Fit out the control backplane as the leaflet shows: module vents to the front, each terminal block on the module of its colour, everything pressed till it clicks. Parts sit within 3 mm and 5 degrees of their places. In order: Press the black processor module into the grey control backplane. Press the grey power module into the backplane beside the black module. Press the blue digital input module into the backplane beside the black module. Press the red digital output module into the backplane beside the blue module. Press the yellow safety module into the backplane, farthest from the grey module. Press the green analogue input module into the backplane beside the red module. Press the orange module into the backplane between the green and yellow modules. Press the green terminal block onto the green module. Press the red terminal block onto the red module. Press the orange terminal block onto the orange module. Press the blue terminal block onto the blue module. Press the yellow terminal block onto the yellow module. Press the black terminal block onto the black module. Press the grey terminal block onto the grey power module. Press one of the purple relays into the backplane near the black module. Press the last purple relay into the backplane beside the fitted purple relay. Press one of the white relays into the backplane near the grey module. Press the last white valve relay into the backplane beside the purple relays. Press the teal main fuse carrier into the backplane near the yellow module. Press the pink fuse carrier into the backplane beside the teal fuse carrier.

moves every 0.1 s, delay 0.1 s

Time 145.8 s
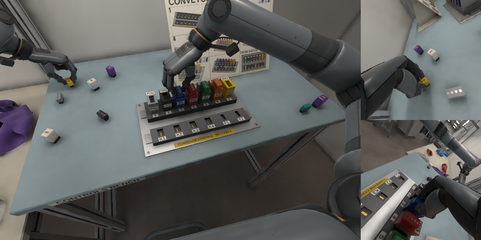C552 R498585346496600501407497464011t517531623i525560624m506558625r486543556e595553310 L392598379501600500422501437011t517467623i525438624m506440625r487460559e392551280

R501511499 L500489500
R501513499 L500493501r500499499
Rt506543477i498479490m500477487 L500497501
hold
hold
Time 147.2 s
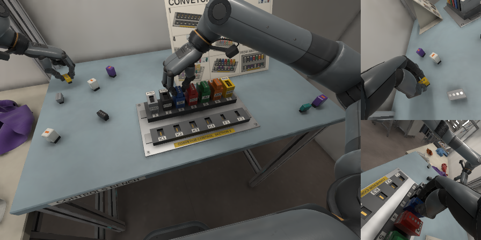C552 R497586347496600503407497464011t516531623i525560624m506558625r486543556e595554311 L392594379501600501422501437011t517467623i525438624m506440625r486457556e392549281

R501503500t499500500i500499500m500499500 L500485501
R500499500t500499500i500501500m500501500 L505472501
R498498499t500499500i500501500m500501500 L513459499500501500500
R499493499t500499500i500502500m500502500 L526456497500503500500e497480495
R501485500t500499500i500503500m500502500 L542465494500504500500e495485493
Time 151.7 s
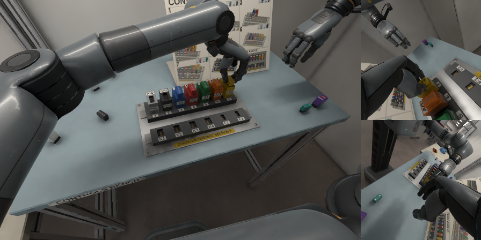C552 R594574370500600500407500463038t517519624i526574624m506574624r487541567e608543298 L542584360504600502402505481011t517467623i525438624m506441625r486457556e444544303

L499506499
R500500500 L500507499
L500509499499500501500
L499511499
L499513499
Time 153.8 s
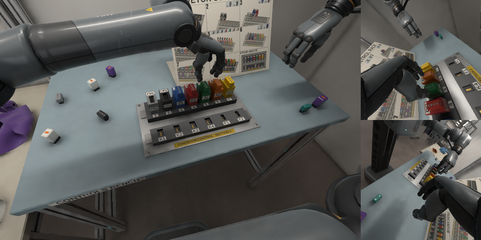C552 R594574370500600500407500463038t517519624i526574624m506574624r487541567e608543298 L518577355503600503414504449038t517480624i526425625m506426625r487460564e418536297

L439499486499475501500
L439499487499475501500
L438499487498474501500
L438498487498474501500
L439498488499475501500e471492460
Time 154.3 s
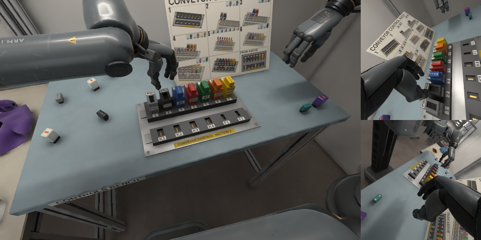C552 R594574370500600500407500463038t517519624i526574624m506574624r487541567e608543298 L485576348501600503448503415039t517481624i526426625m506426625r487460566e392532278

L439499488499475501500e476491459
L438499487499475501500e479493458
L438499487498475501500e483494459
L438498488498474501500
L438499488499474501500
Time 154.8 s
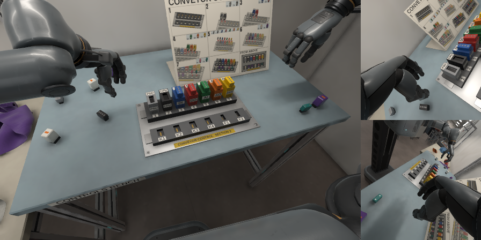C552 R594574370500600500407500463038t517519624i526574624m506574624r487541567e608543298 L448575340501600501497501400039t517481624i526426625m506426625r487460566e378528250

L442498489499477501500
L448498490499479501500
L461499492499484501500
L475499495499490501500
L488499498499495501500
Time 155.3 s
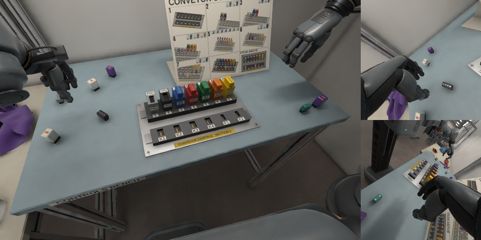C552 R594574370500600500407500463038t517519624i526574624m506574624r487541567e608543298 L423574335500600501533501405039t517481624i526426625m506426625r487460566e375527237

L496500500
L500500501500500500500
hold
hold
L503496500
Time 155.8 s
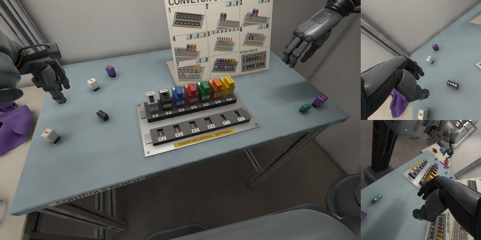C552 R594574370500600500407500463038t517519624i526574624m506574624r487541567e608543298 L420574334500600500537500407039t517481624i526426625m506426625r487460566e375527235

L512488500
L523476499501501500500
L534465496501502499500e504497519
L543457491500503499500e505497525
L547453484500505499500e507497529
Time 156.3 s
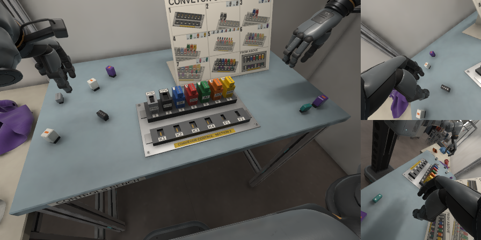C552 R594574370500600500407500463038t517519624i526574624m506574624r487541567e608543298 L432562333501600501535501406039t517481624i526426625m506426625r487460566e376525241

L546452476500506499500e509496528
L542454470499506500500e510496528
L535459467499506501500e511496526
L527467469499506501500e509496521
L518477475499505500500e507498515
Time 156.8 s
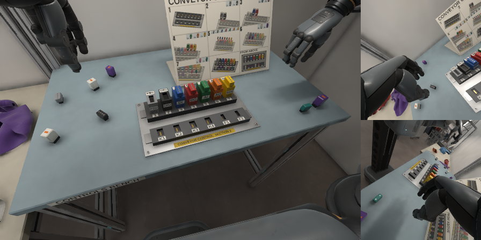C552 R594574370500600500407500463038t517519624i526574624m506574624r487541567e608543298 L455536316500600501523501403039t517481624i526426625m506426625r487460566e382523257

L510487484499503500500e505499510
L503494493
hold
hold
hold
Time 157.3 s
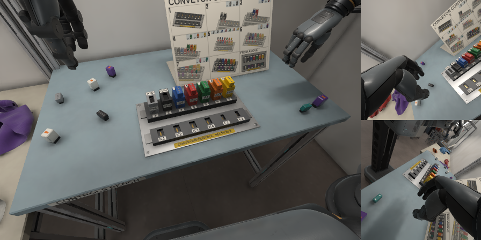C552 R594574370500600500407500463038t517519624i526574624m506574624r487541567e608543298 L458533312500600500521500402039t517481624i526426625m506426625r487460566e383522260

hold
hold
L500500499
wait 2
R490501503500499500500
R479502506500498500500
R466503509500497500500
R457504511500497500500
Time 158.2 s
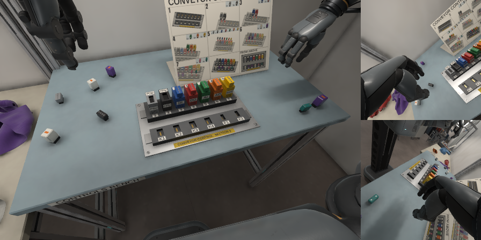C552 R588575372500600500408500461038t517519624i526574624m506574624r487541567e606544300 L458533312500600500521500402039t517481624i526426625m506426625r487460566e383522260

R449505511500496500500e486505516
R444505511500495500500e482505517
R442505510500495500500e480504519
R441505508501495500500
R442505506501494501500
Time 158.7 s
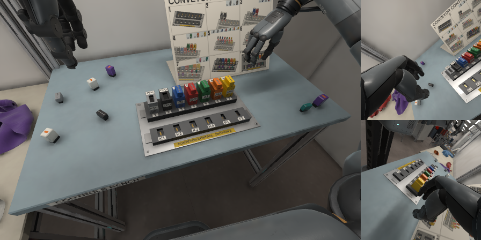C552 R561577377501600499411500454038t517519624i526574624m506574624r487541567e598547308 L458533312500600500521500402039t517481624i526426625m506426625r487460566e383522260

R442507503500494501500
R441506502500495500500
R442506500500495500500
R442506497501494501500e473501514
R442506494501494501500
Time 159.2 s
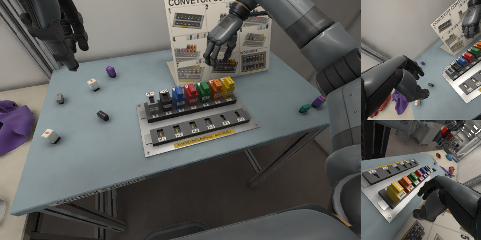C552 R529581378501600499417500445038t517519624i526574624m506574624r487541567e583551317 L458533312500600500521500402039t517481624i526426625m506426625r487460566e383523259

R442505492500494500500
R443506490500494500500
R443507487500494501500
R444506485501494501500
R445506482501494500500e468499505
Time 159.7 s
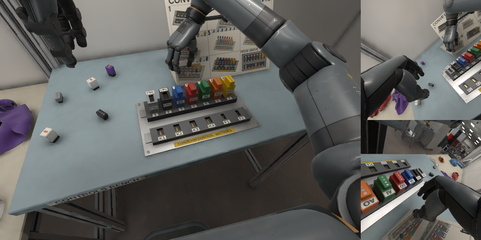C552 R495583372500600500424500435038t517519624i526574624m506574624r487541567e562552324 L458532312500600500521500402039t517481624i526426625m506426625r487460566e383522260

R446506479500494500500
R447506476500494501500 L500500499
R448507474500494501500
R449506472500494500500
R450506470500495500500e468498497
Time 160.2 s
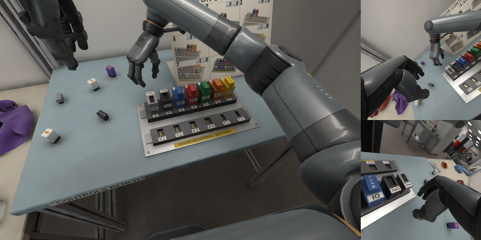C552 R468588361500600500432500427038t517519624i526574624m506574624r487541567e548553324 L458533312500600500521500402039t517481624i526426625m506426625r487460566e383522259

R451506467501494501500
R453505466501494501500
R458505467500495501500
R465504471500496501500
R475503478500497500500
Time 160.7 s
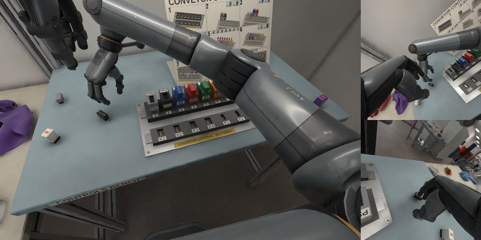C552 R442591343500600500440500420038t517519624i526574624m506574624r487541567e530553321 L458533312500600500521500402039t517481624i526426625m506426625r487460566e383522260

R484502485500498500500
R492501492
hold
hold
hold
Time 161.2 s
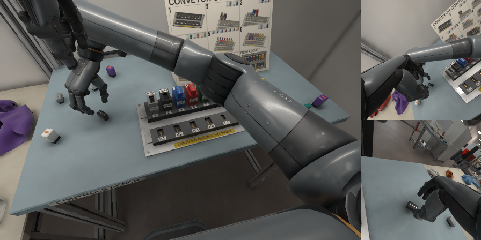C552 R434592336500600500443500418038t517519624i526574624m506574624r487541567e524554319 L458533312500600500521500402039t517481624i526426625m506426625r487460566e383522259

R501506500t500503500i500498500m500498500
R501513500t500505500i500496500m500496500
R502518500500499500500t500505500i500496500m500496500
R502519499t500504500i500496500m500496500
R501516499t500504500i500496500m500496500e503505500
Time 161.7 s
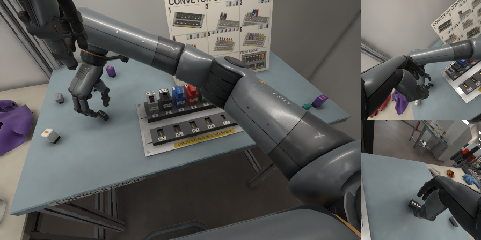C552 R435598336500600500443500418030t517524624i526570624m506570624r487541567e525557319 L458533312500600500521500402039t517481624i526426625m506426625r487460566e383522259

R500510500t500504500i500496500m500496500
R501505500t500504500i500496500m500496500
Rt500504500i500496500m500496500
Rt500504500i500496500m500496500
Rt500504500i500495500m500496500
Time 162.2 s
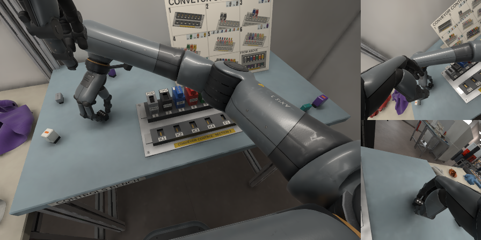C552 R435602336500600500443500418019t517529624i525565625m506565624r487541567e525558319 L458533312500600500521500402039t517481624i526426625m506426625r487460566e383522259

Rt500499500i500495500m500495500
Rt501508498i500497499m500497499r500500499
Rt503526490i499490496m500490495r500500497
Rt506541480i499483492m500484491
Rt506542477i498479490m500481489r500500497
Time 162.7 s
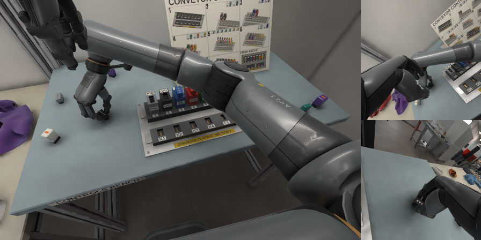C552 R435602336500600500443500418012t517533623i525562624m506561624r487541565e525558319 L458533312500600500521500402039t517481624i526426625m506426625r487460566e383522259

Ri498478490m500480489r500500497
R500498500r500500497
R500489500r500500497
R501478500r500500497
R505464500500501500500
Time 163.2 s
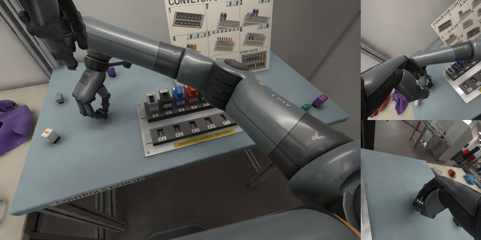C552 R435599336500600500443500418011t516534623i525562624m506561624r487541560e525557319 L458533312500600500521500402039t517481624i526426625m506426625r487460566e383522259

R512455501500504500500m500479489r500501497
R527456503500510501500e537488512
R542464505500515501500e555494513
R554479507500518500500t507540478r500501499e565500509
R559493508499521500500
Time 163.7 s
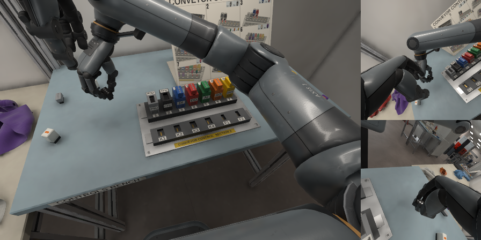C552 R449578338499600501430500429011t516534623i525562624m506561624r487542557e540551324 L458533312500600500520500402039t517481624i526426625m506426625r487460566e383523259

R560500507499522500500
R560501507499521500500
R556503507499520500500
R548506506499517500500e552500480
R533509504500512499500
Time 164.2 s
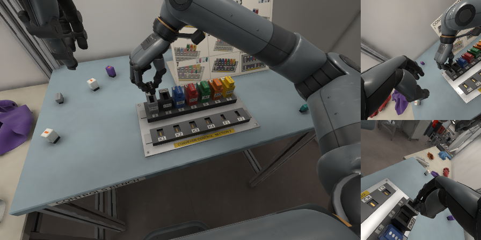C552 R480578342499600501408499461011t516534623i525562624m506561624r486542556e577555320 L458533312500600500520500402039t517481624i526426625m506426625r487460566e383522259

R517511502500506499500
R506508501
hold
hold
hold
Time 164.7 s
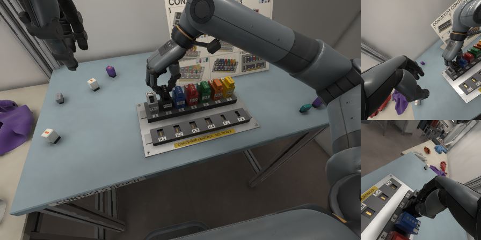C552 R488582343499600501405500469011t516534623i525562624m506561624r486542556e588555315 L458533312500600500521500402039t517481624i526426625m506426625r487460566e383522259

hold
hold
R501502500
R501504500500500501500
R501504500
R501504500
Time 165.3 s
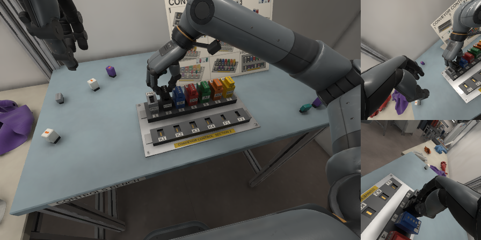C552 R488583343499600501405499469011t516534623i525562624m506561624r486542556e588556314 L458533312500600500521500402039t517481624i526426625m506426625r487460566e383522259

R500504500
R500504500
R500503500
hold
hold
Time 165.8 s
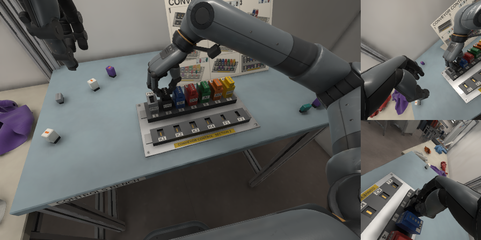C552 R488584343499600501405499469011t516534623i525562624m506561624r486542556e588557314 L458533312500600500521500402039t517481624i526426625m506426625r487460566e383522259

R500503500
R500505499
R500507499
R501508499
R501510499
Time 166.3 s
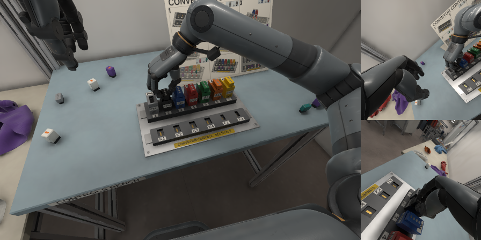C552 R488585343498600501405499469011t516534623i525562624m506561624r486542556e588557314 L458533312500600500521500402039t517481624i526426625m506426625r487460566e383522260

R501512500
R501512500
hold
hold
R500506500t505532485i499483494m500484493 L493506506500496500500e499498494
R500500500t501512496i500494498m500494498 L486512511500490500500e497496489
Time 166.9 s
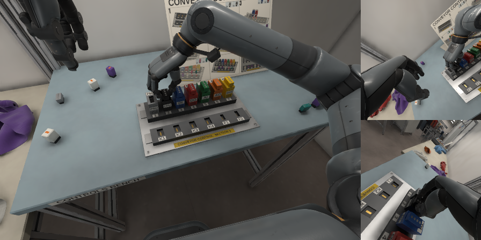C552 R488586343498600502405498469011t516534623i525561624m506561624r486542556e589558314 L458533312500600500521500402039t517481624i526426625m506426625r487460566e383522260

R498498500t500499500i500501500m500501500 L478518516500484500500e496500490
R497496499t500499500i500501500 L472523520500479500500e496505495
R498490499t500499500i500502500m500502500 L467528522500475500500
R499483499t500500499i500502500m500502500 L464531524500473500500
R500476499500500499500t500495499i501506500m500506500r500499502 L463532525500473500500e499504501
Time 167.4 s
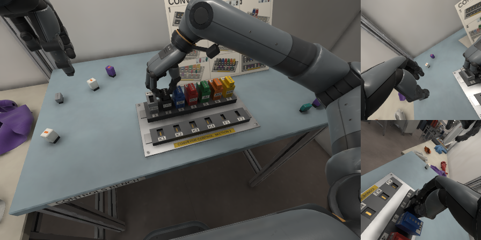C552 R487583342499600501405499469017t516530623i525563624m506563624r486542556e587556315 L445543321500600500551500414039t517481624i526426625m506426625r487460566e381523256

R501473500t500489500i501511500m500511500r500499505 L463532525500473501500e500501502
R502477500i501509500m500509500r500499505 L463531525501472501500e502500505
R502484500i500505500r500499506 L463532525501472501500e504499508
R502492500r500499505 L463532525501472501500e505499511
Rr500499504 L464532526501472500500e507500515
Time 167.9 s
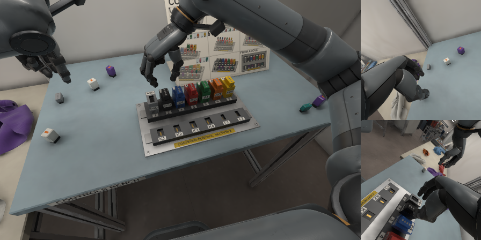C552 R488572342500600501405500469037t516520623i526574624m506574624r487541562e586551316 L425561335500600499587499451039t517481624i526426625m506426625r487460566e381525258

R500500500 L463533526500472500500e509501518
Rr500500501 L463532526500473501500e511502521
L463532526501473501500e512506523
R500500500 L464531525501473501500
L467529523500475500500
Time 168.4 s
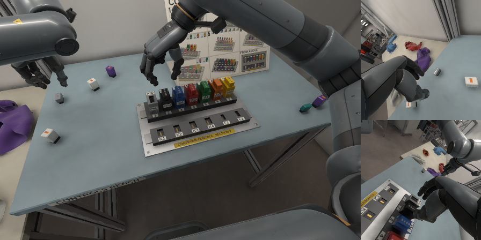C552 R488571342500600501405500469038t516519623i526574624m506574624r487540566e586551316 L404578349500600499600500501039t517481624i526426625m506426625r487460566e386526268

L471526520501478500500
L478519515501483501500
L487512509501489501500
L494506504
hold
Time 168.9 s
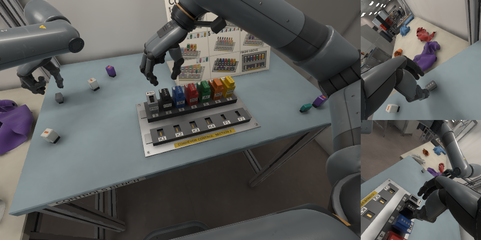C552 R488571342500600501405500469038t516519623i526574624m506574624r487540566e586551316 L391590358500600499593500537039t517481624i526426625m506426625r487460566e393534279

L500499501500500500500
hold
L501500500
L501501500t500497500i500502500m500504499
L500506500t500495500i500505500m500506499
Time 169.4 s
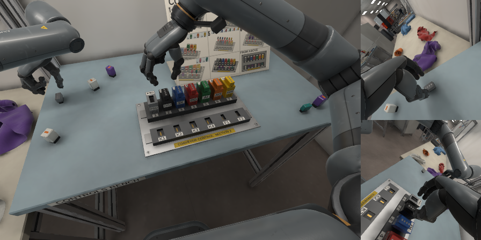C552 R488571342500600501405500469038t516519623i526574624m506574624r487540566e586551316 L390590359500600499593500538039t517481624i526426625m506426625r487460566e393534279

L500512501501499500500m500506500
L500518501t500496500i500505500m500505500
L500520500500499500500t500496500i500505500m500505500
L500517500t500496500i500505500m500505500
L500511500t500496500i500505500m500505500
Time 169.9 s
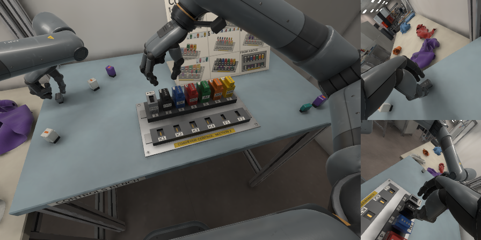C552 R488571342500600501405500469038t516519623i526574624m506574624r487540566e586551316 L390597359500600500592500539025t517475624i525433625m506434625r487460566e393537280

L500505499t499496500i500505500m500505500
Lt499496500i500505500m500505500
Lt500498500i500505500m500503500
L500500500500500499500t501492498i500503499m500504498
Lt503475491i499511496m500511494r500500498
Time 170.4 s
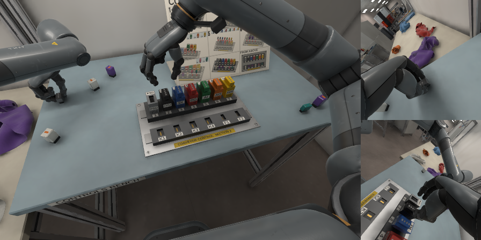C552 R488571342500600501405500469038t516519623i526574624m506574624r487540566e586551316 L390600359500600500592500539016t517471624i525439625m506440625r487460566e393539281

Lt505461481i499518492m500518490r500500497
Lt506458477i498522490m500520488
Lt506458478i498523490m500521489r500500497
Lt506459478m500522488r500500497
Lr500500497
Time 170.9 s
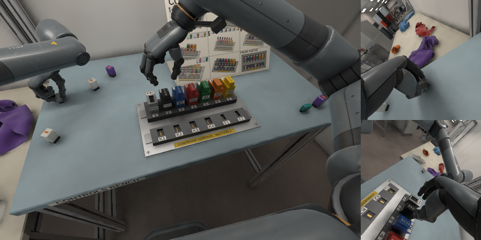C552 R488571342500600501405500469038t516519623i526574624m506574624r487540566e586551316 L390601359501600500592499539011t517468623i525440625m506440624r487460563e393539280

R501500501 Lr500500497
R508498507500501500500
R528495522501503500500 Lr500499497
R556492538501505499500e519506488
R583491545500506499500e526510482
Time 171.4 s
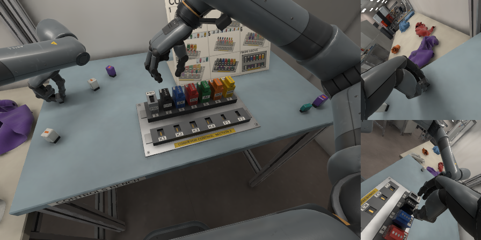C552 R493570347500600502404500471038t516519623i526574624m506574624r487540566e589551315 L390601359501600500592499539011t516468623i525439625m506440624r487459559e393539281

R599492542499505499500e528508479 Li498523489r500499499e501497501
R602492531499504499500e526506478
R587494517499503500500e521503481
R560496507
R529498502499500499500
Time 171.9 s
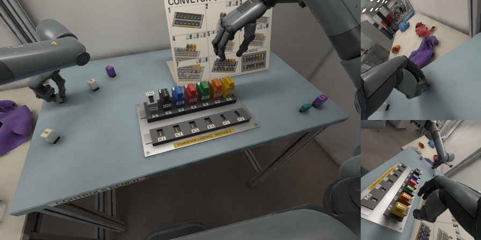C552 R544566366499600501402499480038t516519623i526574624m506574624r487540566e603555302 L390601359501600500592499539011t516468623i525440625m506440624r487458557e393538281

R508499500
hold
hold
hold
hold
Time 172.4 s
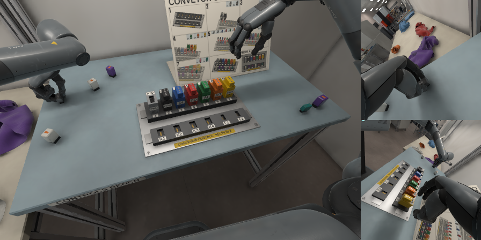C552 R549565367500600500402500479038t516519623i526574624m506574624r487540566e604554302 L390601359501600500592499539011t516468623i525440625m506440624r487458557e393538281

hold
R499500499
hold
hold
R501500500500501500500t501499500i500501500m500501500 L501498500
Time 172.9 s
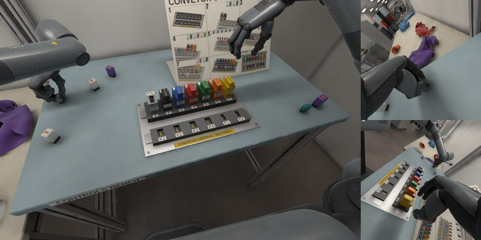C552 R548565366500600500402500479038t516519623i526574624m506574624r487540566e604554302 L390601359501600500592499539011t516468623i525440625m506440624r487458557e393538281

R506501499500505500500t501498500i500502500m500502500 L502490500
R511503497500510500500 L507482499
R518505495500516500500 L524479495500501501500e503485499
R526507494501522500500 L542480492500503501500e509474502
R532509493501526500500 L552483490500503500500e516466505
